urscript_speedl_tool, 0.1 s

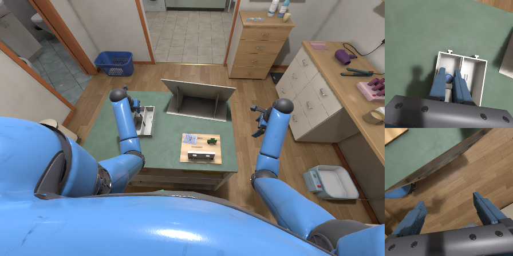R 366 674 411, -6 99 14, 39 -11 91, 94. L -352 691 564, -1 91 42, 100 -1 3, 17. Base. Camera 790, 0 85 52, 100 0 0

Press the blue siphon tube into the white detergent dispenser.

speedl(in_tool([0.000, 0.000, 0.000, 0.00, 0.00, 0.00]), a=5) # right
rq_move(0) # right
speedl(in_tool([-0.008, 0.004, 0.022, 0.00, 0.04, 0.00]), a=5) # left
rq_move(255) # left
set_base([0.000, 0.000, 0.00])
